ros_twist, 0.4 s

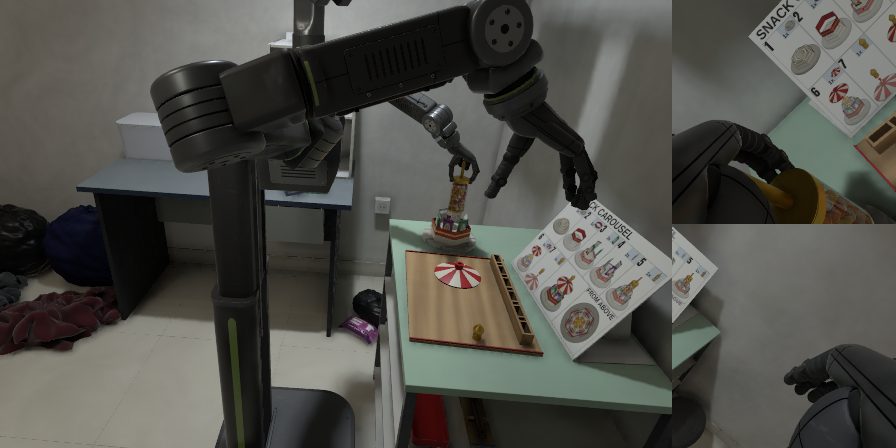R 370 -431 522, 0 0 -100, 100 0 0, 81, tips 13 -10 103, 18 89 104, 3 90 105, -11 90 102, -24 88 86. L 498 349 247, 0 0 -100, -100 6 0, 42, tips 14 -12 104, 21 -67 105, 5 -67 105, -8 -36 47, -18 -35 43. Base. Camera 139 -934 720, -1 89 -45, 100 4 5

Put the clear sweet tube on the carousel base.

right_twist: {linear: {x: 0.001, y: 0.001, z: 0.000}, angular: {x: 0.00, y: 0.00, z: 0.00}}
right_gripper: {position: 0.081}
right_thumb: {thumb_x: 0.000, thumb_y: 0.000, thumb_z: 0.000}
right_index: {index_x: 0.000, index_y: 0.000, index_z: 0.000}
right_middle: {middle_x: 0.000, middle_y: 0.000, middle_z: 0.000}
right_ring: {ring_x: 0.000, ring_y: 0.000, ring_z: 0.000}
right_little: {little_x: 0.000, little_y: 0.000, little_z: 0.000}
left_twist: {linear: {x: 0.020, y: 0.093, z: -0.155}, angular: {x: 0.00, y: 0.00, z: 0.06}}
left_gripper: {position: 0.027}
left_thumb: {thumb_x: 0.000, thumb_y: 0.000, thumb_z: 0.000}
left_index: {index_x: 0.000, index_y: 0.000, index_z: 0.000}
left_middle: {middle_x: 0.000, middle_y: 0.000, middle_z: 0.000}
left_ring: {ring_x: 0.000, ring_y: 0.000, ring_z: 0.000}
left_little: {little_x: 0.000, little_y: 0.000, little_z: 0.000}
cmd_vel: {linear: {x: 0.000, y: 0.000}, angular: {z: 0.000}}
